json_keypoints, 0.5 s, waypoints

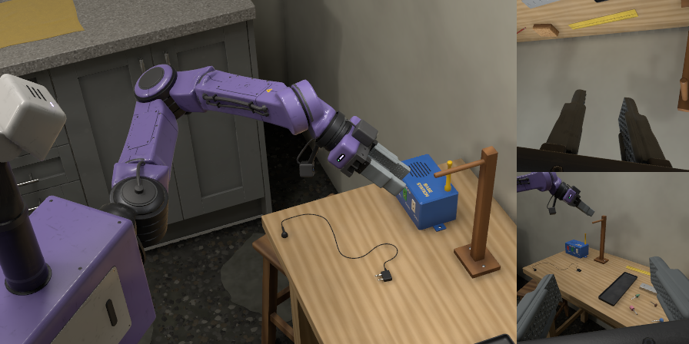R 398 -87 384, 20 98 -7, 95 -18 24, 94. L 453 476 350, 82 8 -57, -17 98 -10, 36. Camera 810 -578 1339, -39 65 -65, 89 45 -8
{"right": {"points": [374.1, -204.1, 392.2, 344.0, -76.6, 370.0, 452.7, -97.1, 397.5]}, "left": {"points": [354.8, 467.1, 418.7, 448.3, 504.0, 347.4, 457.7, 448.7, 353.3]}}

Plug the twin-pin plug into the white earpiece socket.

{"left": {"points": [398.4, 504.4, 293.2, 426.2, 534.4, 176.9, 449.3, 483.3, 182.9]}}
